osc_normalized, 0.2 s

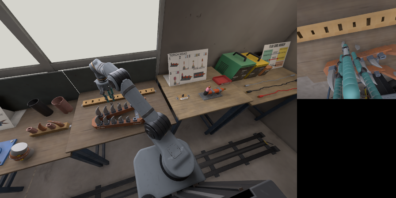R 617 309 97, -2 2 -100, 54 -84 -3, 36. Base. Camera 15 149 729, 62 -17 -76, -27 -96 0

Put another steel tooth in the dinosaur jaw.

[0.025, 0.062, -0.033, -0.022, -0.012, -0.012, 0.43, 0.000, 0.000, 0.000]
